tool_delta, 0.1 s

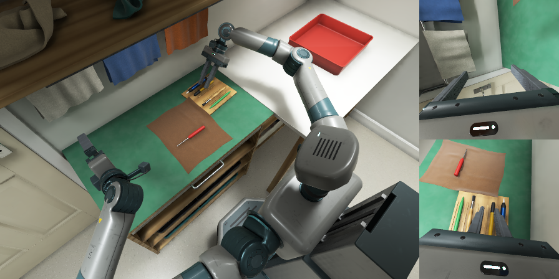R -27 835 834, -41 80 -43, -72 1 69, 29. L -357 652 345, -61 42 67, 28 91 -31, 128. Base. Camera 903, 0 85 52, 100 0 0

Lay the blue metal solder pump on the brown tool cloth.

R485532498499503500500 L500500500 B500500500
